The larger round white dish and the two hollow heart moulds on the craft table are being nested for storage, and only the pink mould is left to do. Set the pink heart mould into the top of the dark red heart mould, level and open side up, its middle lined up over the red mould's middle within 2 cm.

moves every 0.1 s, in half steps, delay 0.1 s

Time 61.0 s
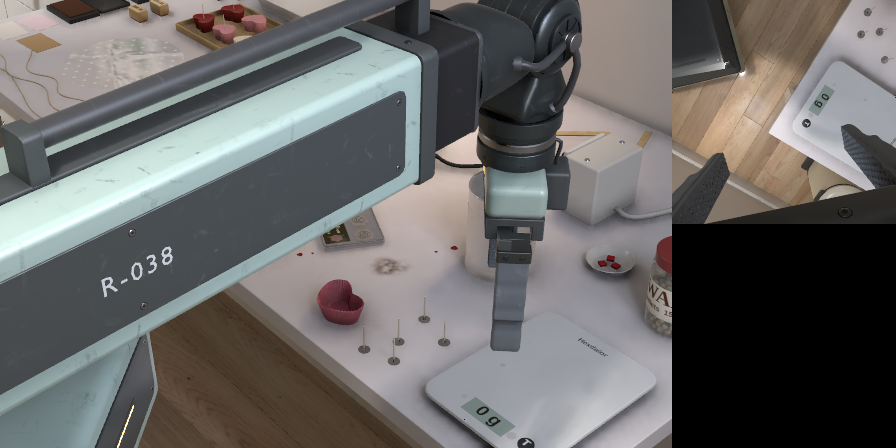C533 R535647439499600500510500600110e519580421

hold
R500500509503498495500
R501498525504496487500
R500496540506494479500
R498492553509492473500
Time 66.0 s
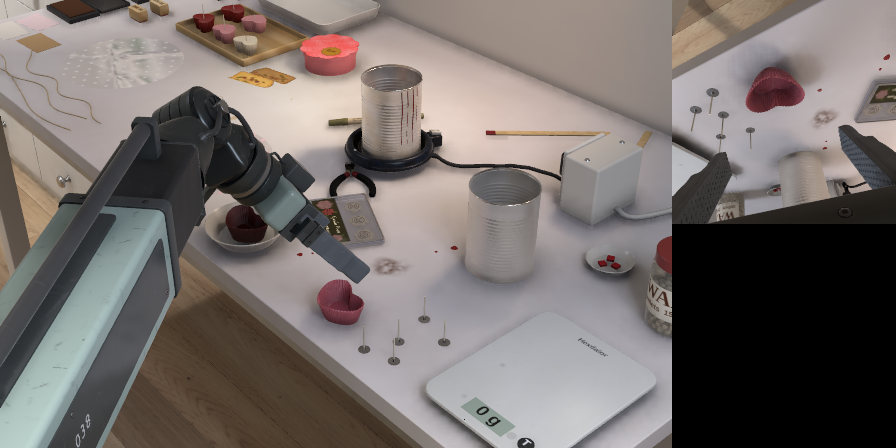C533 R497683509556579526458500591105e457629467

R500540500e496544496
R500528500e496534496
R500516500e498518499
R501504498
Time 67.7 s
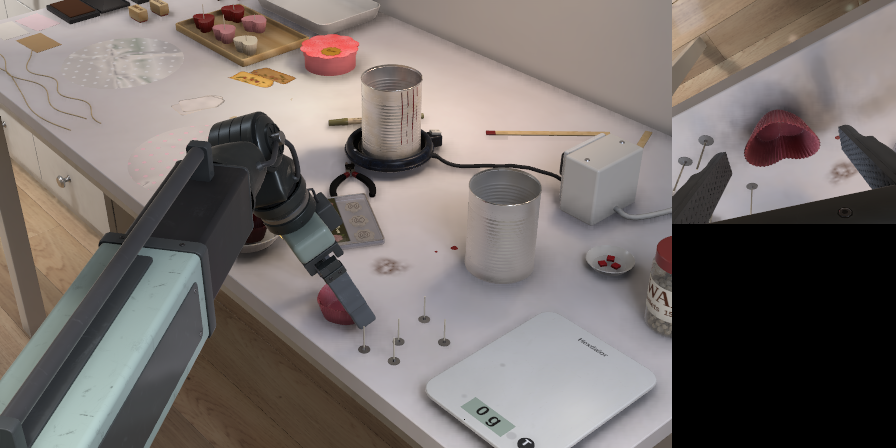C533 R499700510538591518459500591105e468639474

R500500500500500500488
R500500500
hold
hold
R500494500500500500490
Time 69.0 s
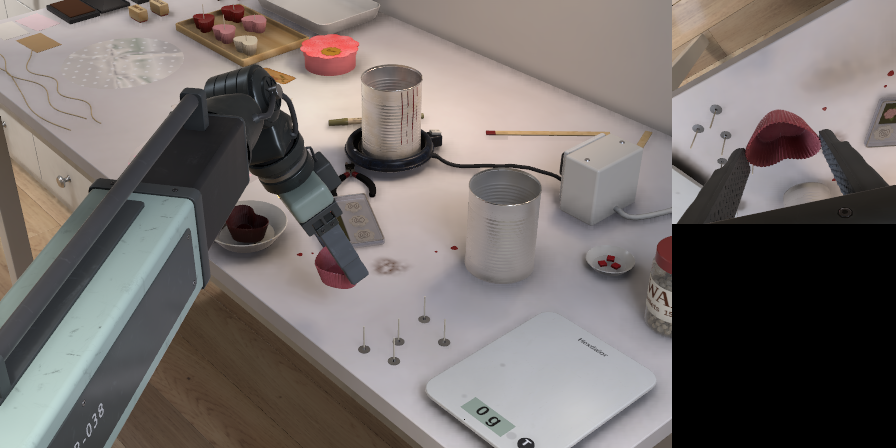C533 R498685510538591518459500591069e468625474

hold
hold
hold
R483500521500496500500
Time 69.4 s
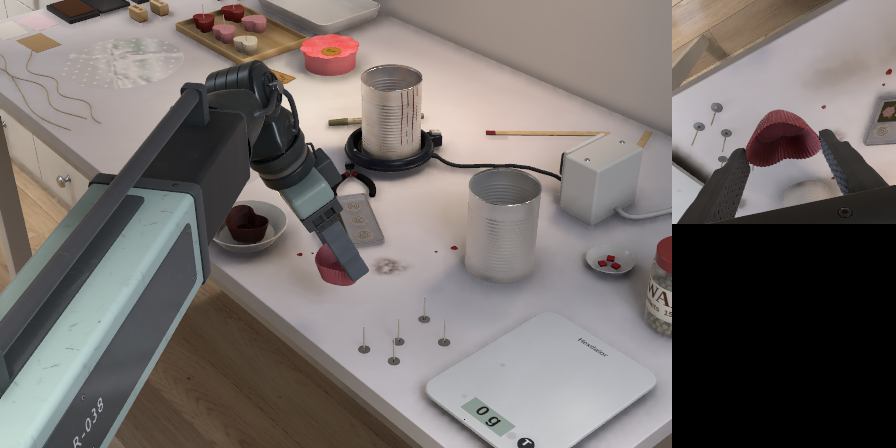C533 R498685510538591518459500591069e468624474

R466500546498492499500
R450500569498490499500
R439500582500488500500
R435498586502486501500
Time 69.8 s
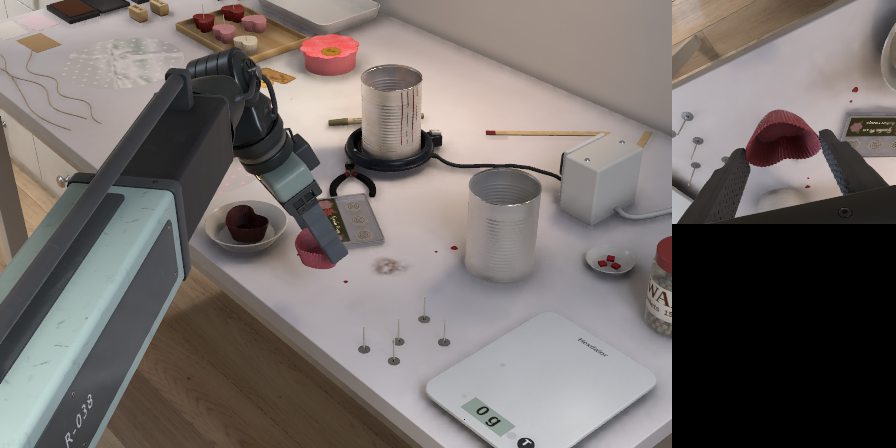C533 R490685521538591519453501588069e463624482

R434498588502486501500
R434500588502486501500
R435500586502486501500
R443500574502488501500
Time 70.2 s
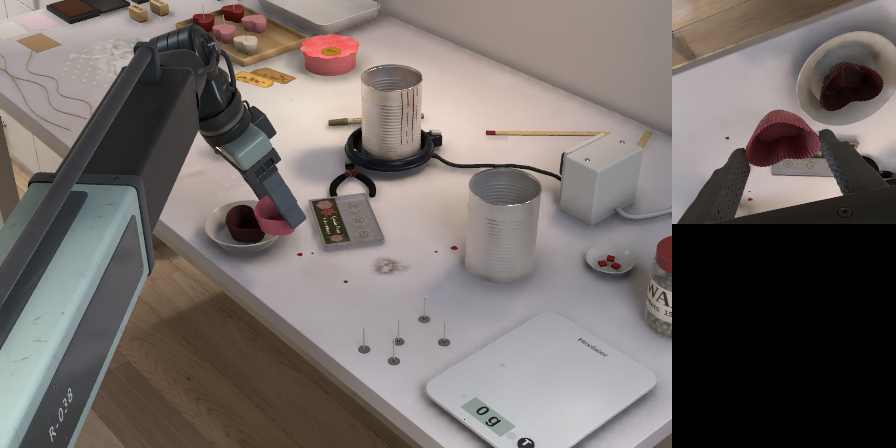C533 R476685540535591523445501583069e452624498

R453500564502490501500
R465500547502492501500
R474500534500494500500
R487500518
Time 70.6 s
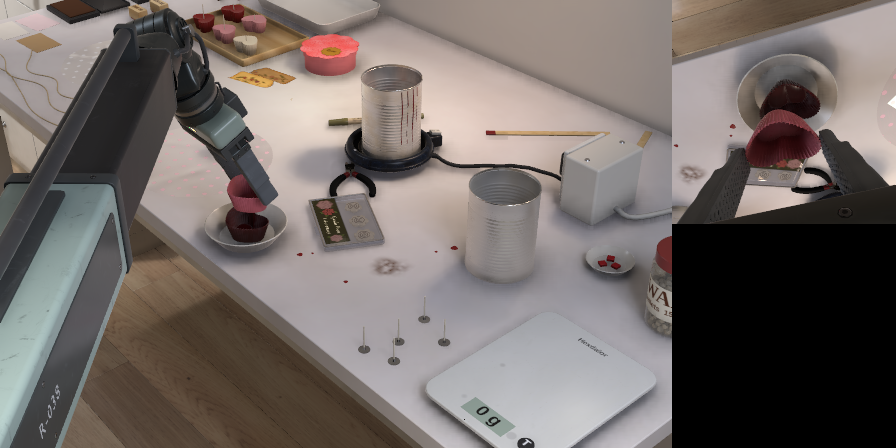C533 R466685552534591525439500579069e444624510

hold
hold
hold
hold
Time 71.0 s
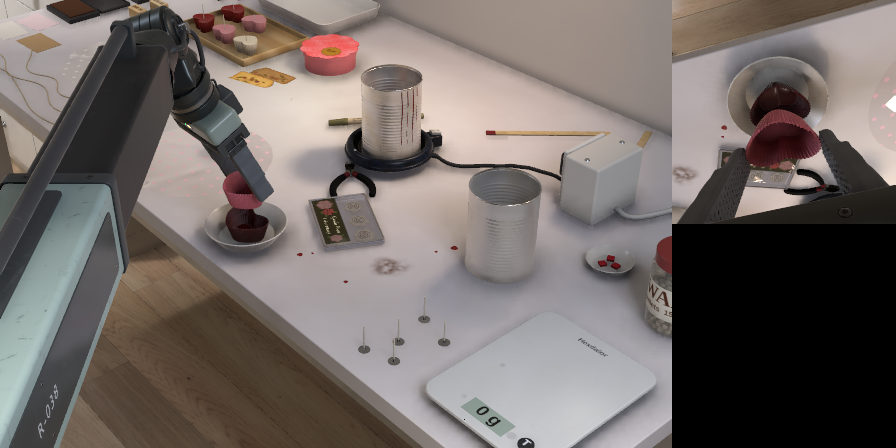C533 R465685554533591525439500579069e443624512

R500510500e498510499
R500526500e498526499
R500542500e500538500
R500546500e502544501
R500544500e501544498
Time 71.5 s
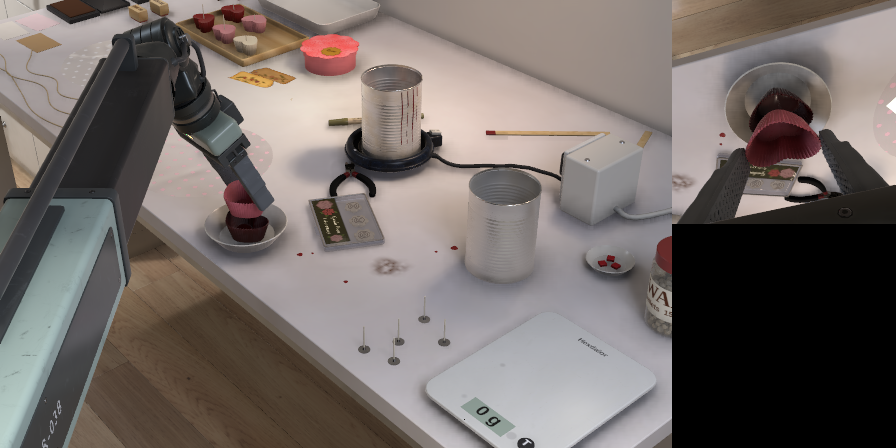C533 R465688554533591525439500579069e443629512

R500532500e498532499
hold
hold
hold
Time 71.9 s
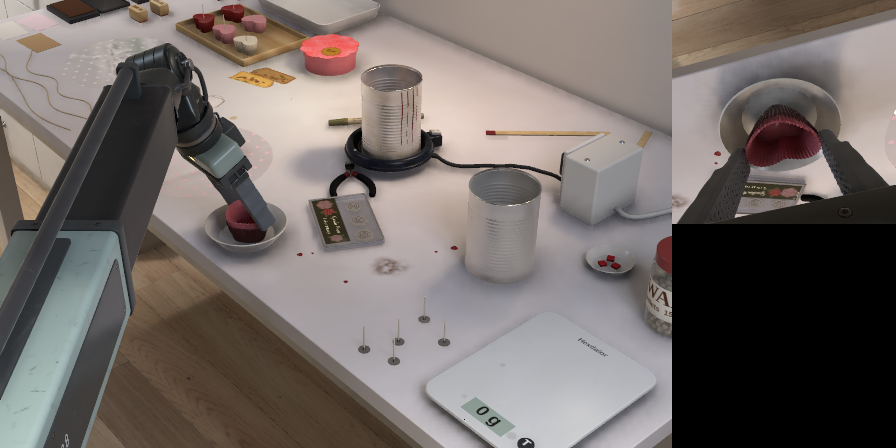C533 R465696554533591526439500579069e443636512

hold
hold
R500500500500500500530
hold
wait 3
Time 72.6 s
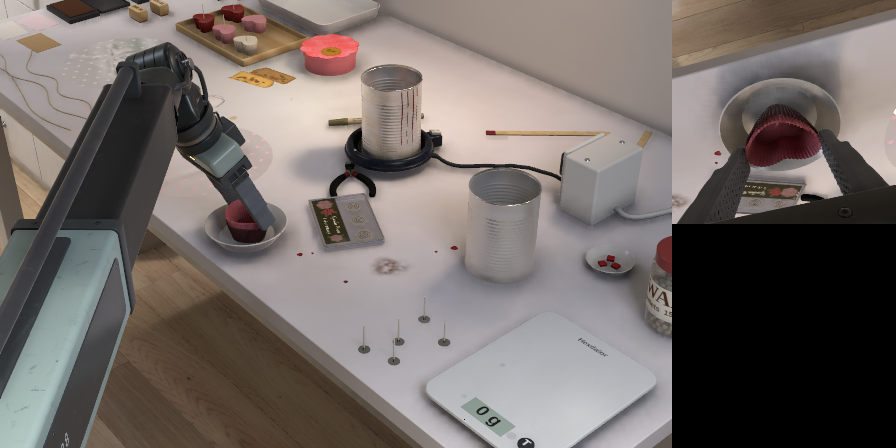C533 R465696554533591525439500579077e443635512

hold
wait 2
R501498498
R501488498e501490498
R500472500e500472500
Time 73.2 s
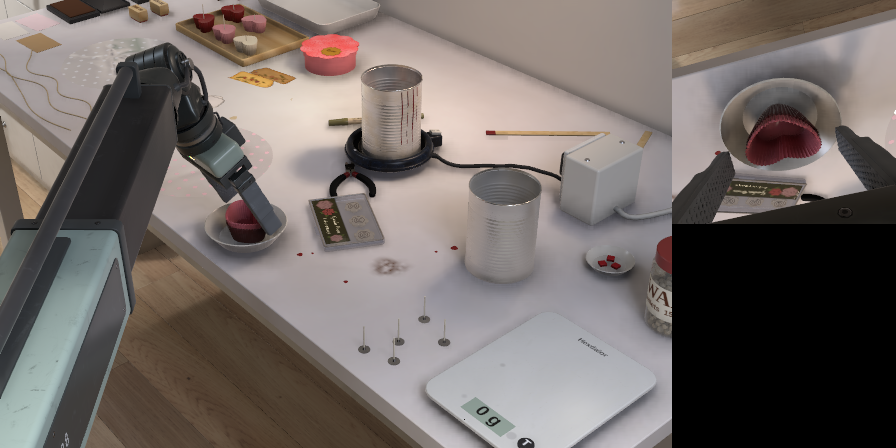C533 R465696553534591526439500579099e443635512

R500456500e498460499
R500446500e496456496
R500440500e492454494
R500444500e496456496
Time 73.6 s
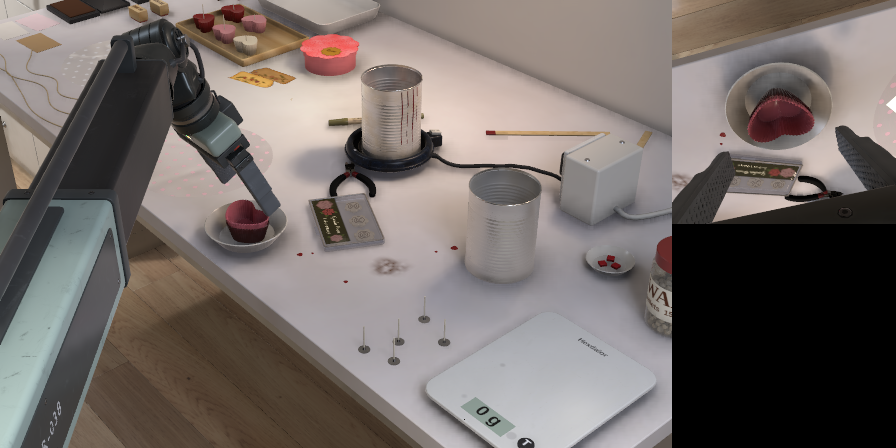C533 R465687554534590526439501579099e443628511

R500450500e500456500
R500458500e506456505
R500476500e505472503
hold
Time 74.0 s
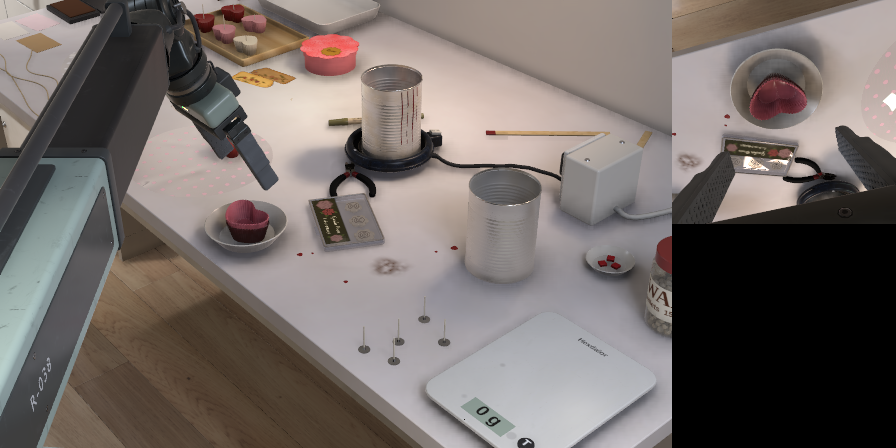C533 R465677554534591526439500579099e443618512

hold
R500500500
hold
hold
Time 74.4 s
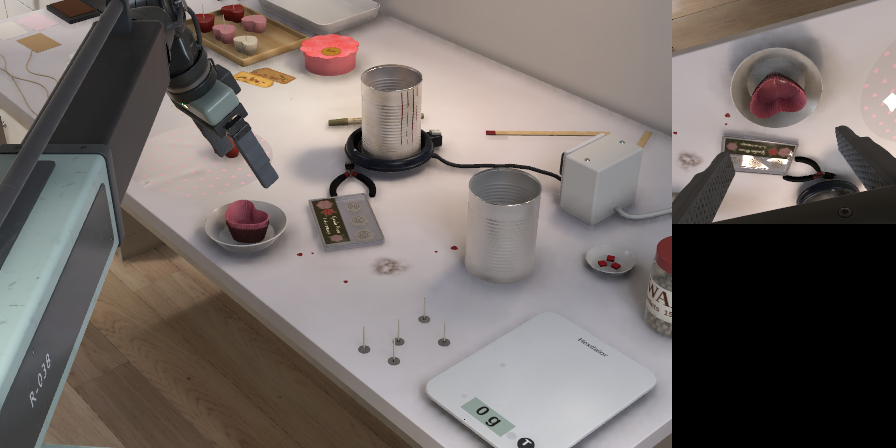C533 R465678554534591526439500579099e443617512

hold
hold
hold
hold
